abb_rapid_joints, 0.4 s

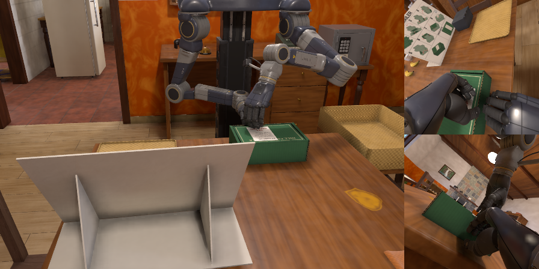R joints -52 -14 -6 101 -90 -58 92, 419 -16 789, 76 -1 -64, 64 -1 76, 14, tips 15 32 125, 21 61 126, 4 62 125, -12 62 122, -27 64 109. L joints 17 65 -75 94 55 -79 21, 457 -36 851, -10 12 -99, -65 74 16, 24, tips 15 -27 124, 21 -66 125, 4 -66 125, -12 -67 122, -27 -69 109. Torso joints 499. Base. Camera 1495 -330 1304, -90 10 -43, 11 99 0
T_ROB_R: MoveAbsJ [-52.0,-13.9,-5.8,100.6,-89.8,-58.3,92.1], vmax, fine, tool0;
T_ROB_R: g_MoveTo 14.2;
T_ROB_R: Set_thumb [15.0,32.4,124.6];
T_ROB_R: Set_index [21.0,61.2,125.6];
T_ROB_R: Set_middle [4.2,61.9,125.2];
T_ROB_R: Set_ring [-12.1,62.3,121.6];
T_ROB_R: Set_little [-27.1,63.7,109.2];
T_ROB_L: MoveAbsJ [17.5,65.2,-75.5,94.1,54.9,-78.8,21.2], vmax, fine, tool0;
T_ROB_L: g_MoveTo 24.2;
T_ROB_L: Set_thumb [14.9,-27.1,124.4];
T_ROB_L: Set_index [20.9,-66.3,125.1];
T_ROB_L: Set_middle [4.2,-66.2,125.3];
T_ROB_L: Set_ring [-12.3,-67.0,121.7];
T_ROB_L: Set_little [-27.4,-69.0,109.2];
Set_torso [498.9];
Set_base [0.0,0.0,0.0];

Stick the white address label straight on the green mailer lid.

T_ROB_R: MoveAbsJ [-52.1,-13.9,-6.1,100.9,-89.7,-58.6,91.9], vmax, fine, tool0;
T_ROB_R: g_MoveTo 14.1;
T_ROB_R: Set_thumb [15.2,33.3,124.1];
T_ROB_R: Set_index [21.0,61.0,125.6];
T_ROB_R: Set_middle [4.2,61.7,125.1];
T_ROB_R: Set_ring [-13.0,62.9,122.2];
T_ROB_R: Set_little [-27.2,63.2,109.2];
T_ROB_L: MoveAbsJ [17.5,64.7,-76.1,94.3,54.9,-79.3,21.4], vmax, fine, tool0;
T_ROB_L: g_MoveTo 26.5;
T_ROB_L: Set_thumb [14.9,-27.0,124.4];
T_ROB_L: Set_index [20.8,-68.2,125.8];
T_ROB_L: Set_middle [4.2,-68.0,126.1];
T_ROB_L: Set_little [-27.4,-69.3,109.2];
